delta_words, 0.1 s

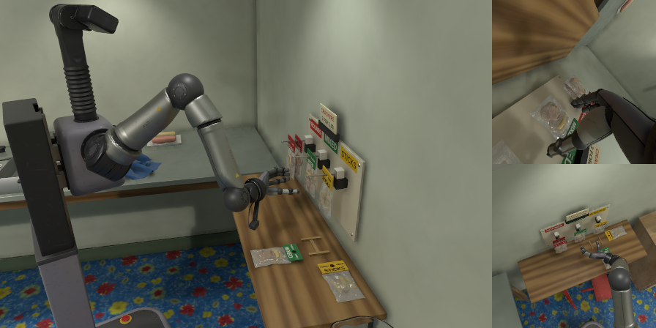R 116 519 999, 98 9 19, -20 1 98, 78, tips 13 -6 104, 18 84 106, 3 85 105, -11 86 102. Base. Camera 688, -1 41 91, 100 2 0

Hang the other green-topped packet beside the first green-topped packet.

R left 4 down 21 near 19 tipnear 2 cw 1 tipleft 13 open 1t500500500i500502499m500500500r500500500 B500500500
